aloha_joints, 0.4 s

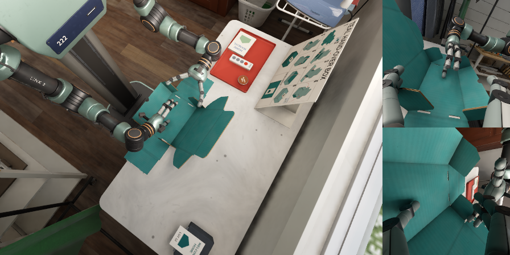R joints 3 -6 93 49 -93 -84, 434 -7 66, 1 82 -57, 1 57 82, 104, tips 0 -60 145, 12 61 147, -12 61 147. L joints 9 10 79 88 -94 11, 451 84 116, -5 -98 -21, -97 -1 24, 126, tips 0 86 139, 12 -84 140, -12 -89 137. Torso joints 702. Base. Camera 709 -184 853, -19 21 -96, 83 56 -4
[0.155, 0.181, 1.384, 1.532, -1.643, 0.200, 1.00, 0.000, 0.086, 0.139, 0.012, -0.084, 0.140, -0.012, -0.089, 0.137, 0.048, -0.113, 1.631, 0.851, -1.625, -1.473, 0.82, 0.000, -0.060, 0.145, 0.012, 0.061, 0.147, -0.012, 0.061, 0.147, 0.702, 0.000, 0.000, 0.000]

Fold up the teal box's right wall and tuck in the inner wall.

[-0.010, 0.200, 1.423, 1.669, -1.602, -0.098, 1.00, 0.000, 0.091, 0.135, 0.012, -0.090, 0.136, -0.012, -0.086, 0.137, 0.050, -0.104, 1.607, 0.856, -1.609, -1.497, 1.00, 0.000, -0.086, 0.137, 0.012, 0.061, 0.147, -0.012, 0.061, 0.147, 0.701, 0.000, 0.000, 0.000]
